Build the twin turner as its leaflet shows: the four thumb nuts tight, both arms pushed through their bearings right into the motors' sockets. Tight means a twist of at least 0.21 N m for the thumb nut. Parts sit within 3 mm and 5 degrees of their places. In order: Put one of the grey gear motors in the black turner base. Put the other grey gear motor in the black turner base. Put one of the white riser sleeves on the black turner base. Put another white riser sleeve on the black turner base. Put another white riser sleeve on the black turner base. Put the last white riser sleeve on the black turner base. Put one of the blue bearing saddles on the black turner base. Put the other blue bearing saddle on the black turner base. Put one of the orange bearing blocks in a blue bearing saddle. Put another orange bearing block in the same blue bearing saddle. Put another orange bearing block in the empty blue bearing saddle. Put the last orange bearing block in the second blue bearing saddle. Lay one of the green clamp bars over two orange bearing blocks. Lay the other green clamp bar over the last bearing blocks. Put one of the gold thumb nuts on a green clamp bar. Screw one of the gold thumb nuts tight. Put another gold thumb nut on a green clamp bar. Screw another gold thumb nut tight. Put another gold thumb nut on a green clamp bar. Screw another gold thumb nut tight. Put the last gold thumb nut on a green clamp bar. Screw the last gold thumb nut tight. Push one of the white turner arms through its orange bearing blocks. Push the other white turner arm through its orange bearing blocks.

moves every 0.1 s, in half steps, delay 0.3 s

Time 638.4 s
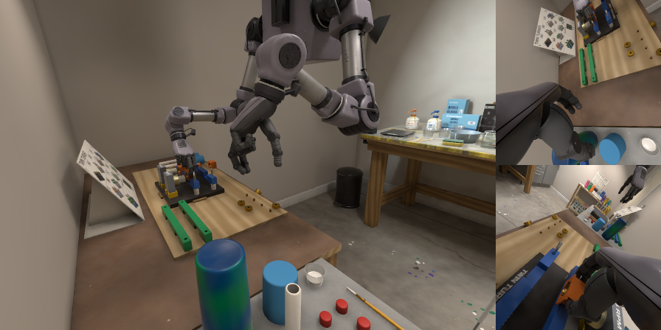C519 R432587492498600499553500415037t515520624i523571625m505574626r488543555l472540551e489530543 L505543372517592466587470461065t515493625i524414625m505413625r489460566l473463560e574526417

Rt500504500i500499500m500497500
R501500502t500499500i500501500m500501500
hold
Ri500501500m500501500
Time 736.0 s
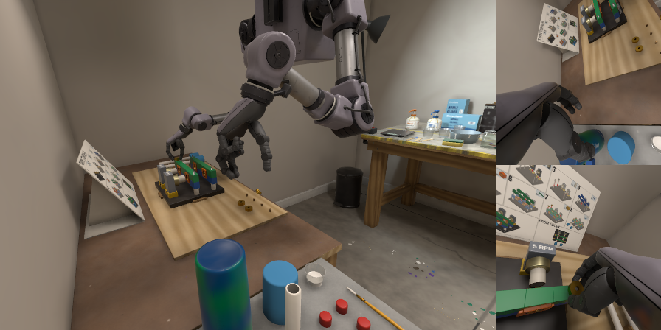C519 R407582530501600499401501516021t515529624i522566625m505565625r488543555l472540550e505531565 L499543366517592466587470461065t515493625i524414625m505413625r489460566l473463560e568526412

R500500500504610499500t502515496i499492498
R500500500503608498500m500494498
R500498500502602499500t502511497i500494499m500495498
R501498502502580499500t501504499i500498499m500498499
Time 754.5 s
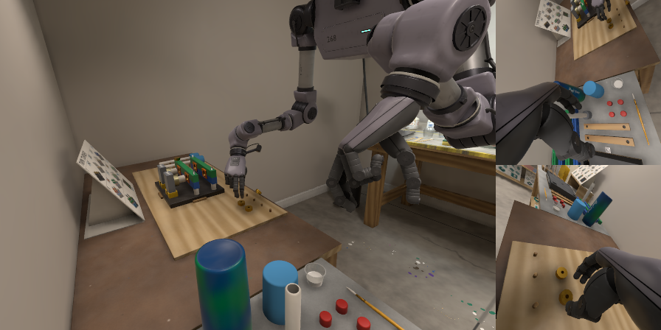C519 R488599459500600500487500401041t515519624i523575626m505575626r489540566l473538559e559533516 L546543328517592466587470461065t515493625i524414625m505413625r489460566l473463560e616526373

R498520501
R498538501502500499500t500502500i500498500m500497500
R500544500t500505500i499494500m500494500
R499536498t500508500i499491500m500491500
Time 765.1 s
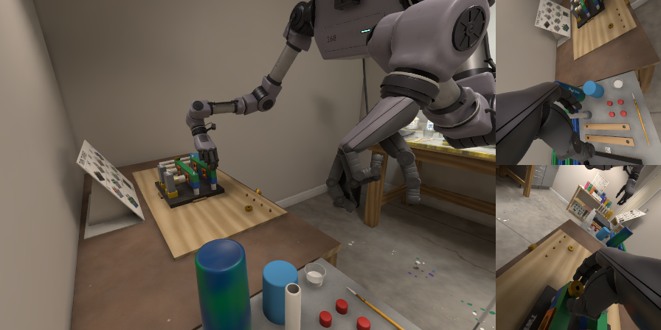C519 R456582491499600500559500419031t515523624i523570625m505570625r489540566l473538559e514518529 L546543328517592466587470461065t515493625i524414625m505413625r489460566l473463560e616526373

Rt502514496i500494498m500494497r500500497l500500498
Rt502520493i499491497m500491496
R500500500500506500500t502518494m500492497r500500497l500500497
R500500500500544500500t502518494i499490497m500491497r500500497
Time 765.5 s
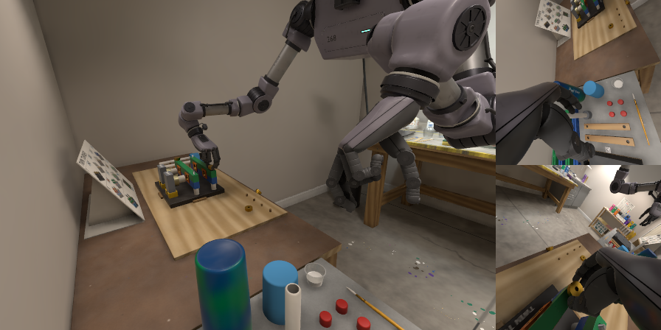C519 R456581490500600500577500436023t515527625i522567625m505565625r489540566l473538559e510518521 L546543328517592466587470461065t515493625i524414625m505413625r489460566l473463560e616526373

R501500502500584500500t502519494r500500497l500500498
R501498502500604500500t502520494i499489497m500491497r500500497l500500498
R501498502500608500500t503522493i499488497m500490496r500501497l500500498
R502500499499610503500m500489496l500501498
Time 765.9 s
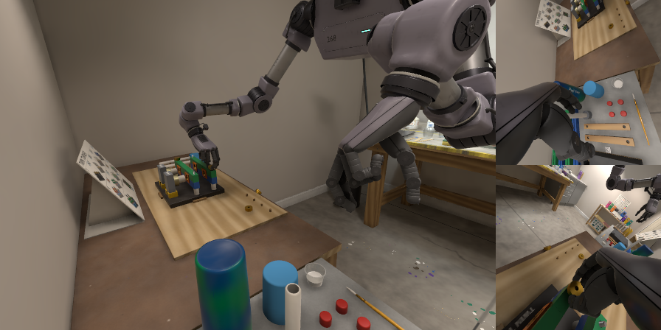C519 R456581490500600501574500433021t514529624i522566625m505564624r489540563l473538557e512518525 L546543328517592466587470461065t515493625i524414625m505413625r489460566l473463560e616526373

R502500499499610503500t504521493m500490496r500501498l500501498
R502500499499612503500t504520494i499489497m500491497r500501498l500501498
R500500500499610503500t503518494i499490497m500492497l500501498
R502500499499608503500t503517495i499491497m500493497r500501499
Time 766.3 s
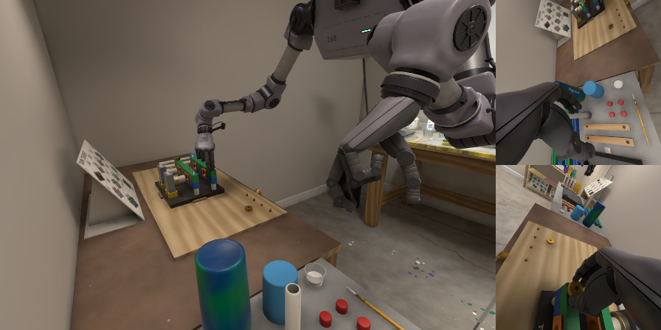C519 R456581490501600502510501400020t514530624i522566625m505564625r488541559l473538554e525517544 L546543328517593466587470461065t515493625i524414625m505413625r489460566l473463560e616526373

R501500497499610503500t502516496i499492498m500493498r500501499l500501499
R499500498502610503500t503515496m500494498
R499500498502610503500
R499500498502610503500t502514496
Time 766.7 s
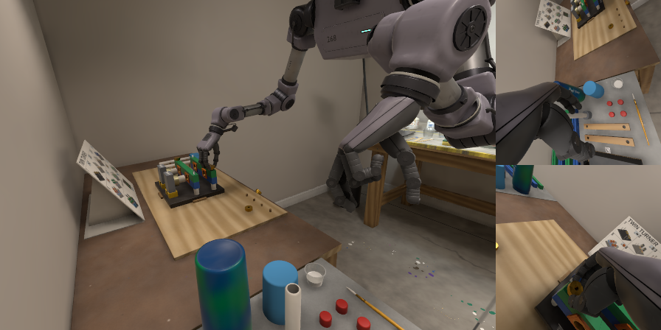C519 R456581490502600501428502431020t514529624i522566625m505564625r488542557l472539552e543521545 L546543328517593466587470461065t515493625i524414625m505413625r489460566l473463560e616526373

R499500498503610501500i499493498
R499498498503612501500t502513496m500495498
R499498498503612501500
R499500498503612501500i500494498
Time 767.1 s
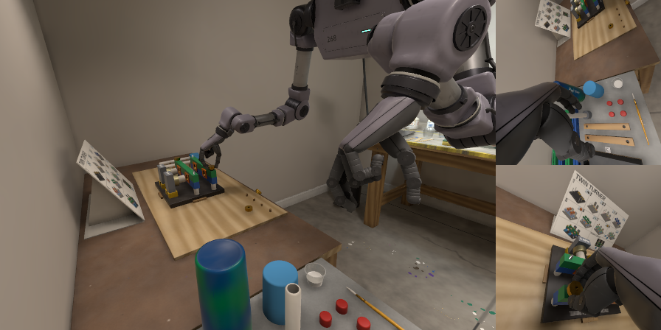C519 R456581490501600499400501502021t515529624i522566625m505564625r488543556l472540551e554531526 L546543328517592466587470461065t515493625i524414625m505413625r489460566l473463560e616526373

R497498499503610501500t502515496i499493498
R497498499504610499500t502516495m500494498
R497498499504606499500t502513496i500494498m500495498
R497498499504582499500t501504499i500498499m500498499
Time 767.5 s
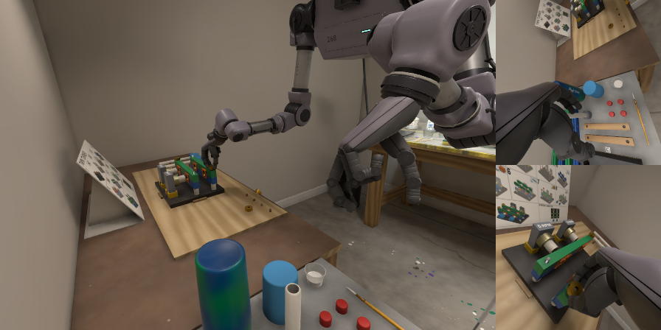C519 R456582490501600499432501573021t515528624i522565625m505563625r488543556l472540551e548534505 L546543328517592466587470461065t515493625i524414625m505413625r489460566l473463560e616526373

R498498501502552499500t501499500i500501500m500500499
R498498501502526499500m500501500
R498500501500500500500t501500500i500501500m500501500
R500500500500456500500t501500500i500502500m500501500
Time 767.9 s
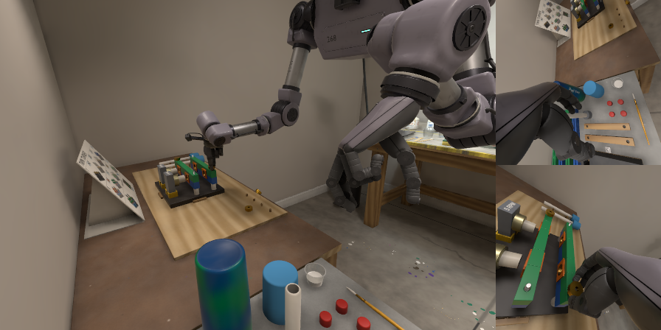C519 R456582490500600500490500600021t514528624i522565625m505564625r488543556l472540551e534531493 L546543328517592466587470461065t515493625i524414625m505413625r489460566l473463560e616526373

R500500500499416498500t501498500i500503500m500503500
R503500501499398498500t501497500m500503500
R500500500500392500500i500501500m500503500
R501500502501390502500t500499500m500502500r500499503l500499503
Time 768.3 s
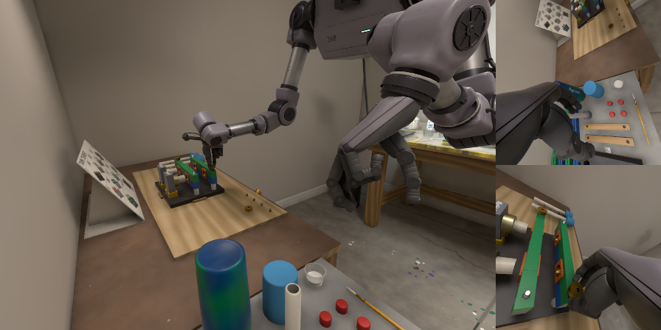C519 R456581490500600500501500600025t514526624i522567625m505566625r488543556l472540551e534531494 L546543328517592466587470461065t515493625i524414625m505413625r489460566l473463560e616526373

R501500502498390501500i500501500r500499505l500499504
R501498502498390501500r500499505l500499504
R500498500498392501500r500499506l500499504
R500500500497392499500r500499505l500499504
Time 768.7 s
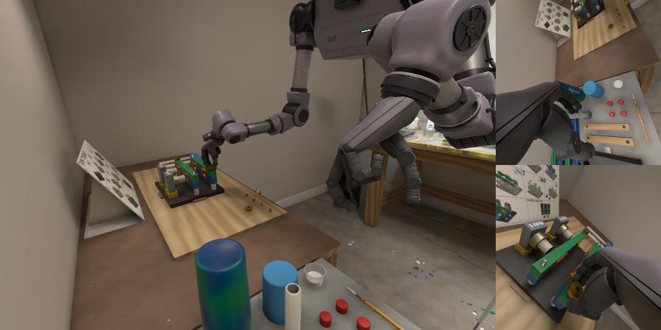C519 R456582490501600501434500575031t515523624i522569625m505569625r488543556l472540551e549534505 L546543328517593466587470461065t515493625i524414625m505413625r489460566l473463560e616526373

R498498501497390499500m500501500r500499504l500499503
R498498501497390499500
R500498500497390499500
R500498500497388499500l500500501
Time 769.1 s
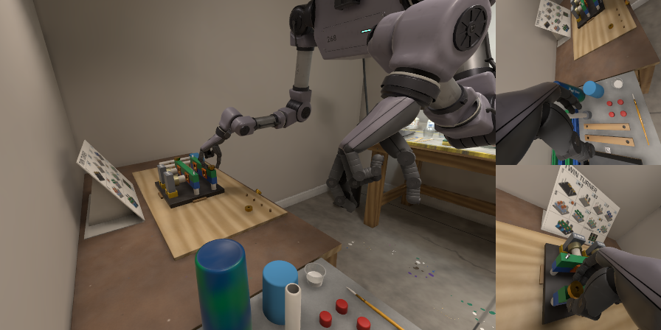C519 R456582490501600501400501496032t515523624i523570625m505570625r489541564l473538557e554531526 L546543328517593466587470461065t515493625i524414625m505413625r489460566l473463560e616526373

R498498501496392498500
R498498501498390497500
R498496501498392497500
R499496498496390498500
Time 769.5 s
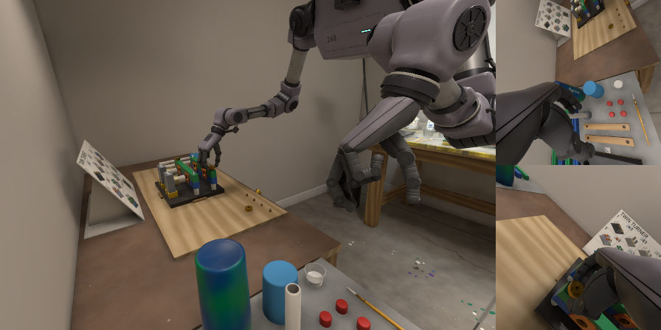C519 R456582490500600502433502426032t515523624i523570625m505571625r489540566l473538559e542521545 L546543328517593466587470461065t515493625i524414625m505413625r489460566l473463560e616526373

R497496499498388497500
R499498498498390497500
R499498498499396496500t500501500m500499500
R501498497501420497500t500505500i500497500m500496500
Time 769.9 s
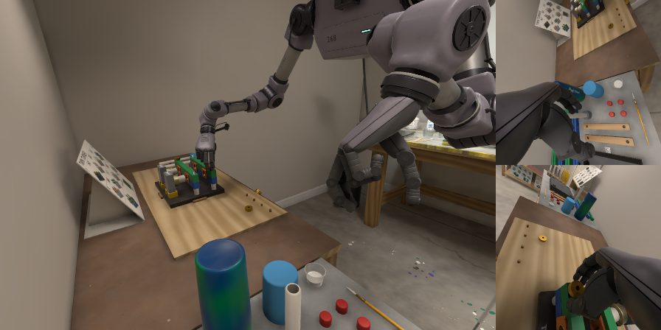C519 R456582491500600502495502400032t515523624i523570625m505571625r489540566l473538560e525517544 L546543328517592466587470461065t515493625i524414625m505413625r489460566l473463560e616526373

R501496497501448497500
R502498499501472497500t500504500i500497500m500496500
Rt500499500i500497500m500496500
Ri500497500
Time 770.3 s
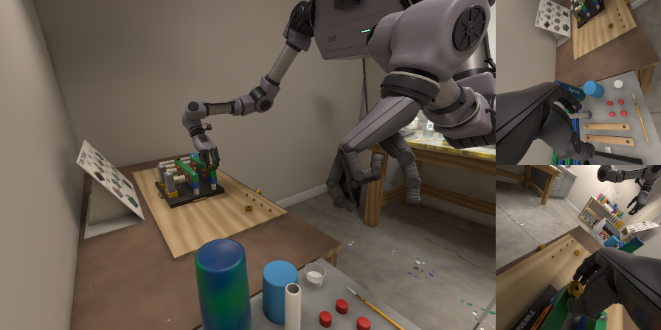C519 R456582490500600500565500424031t515524624i523570625m505570625r489540566l473538560e512518525 L546543328517592466587470461065t515493625i524414625m505413625r489460566l473463560e616526373

Rt500501500i500501500m500501500
R498500501500508500500t501511497i500497499m500497498r500500499l500500499
R498500501501544502500t502520495i499493498m500493497r500500497l500500497
R501502502503584501500t501515496i500494499m500494498
